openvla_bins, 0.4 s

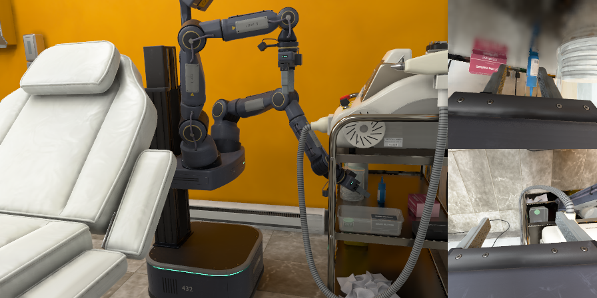R 214 -199 1287, 5 98 21, 31 -22 93, 110. L 564 177 1573, 80 52 29, -23 -18 96, 52. Camera 1050, -5 -98 -21

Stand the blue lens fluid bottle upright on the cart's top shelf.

128 128 128 128 128 128 255 141 131 130 135 115 112 120
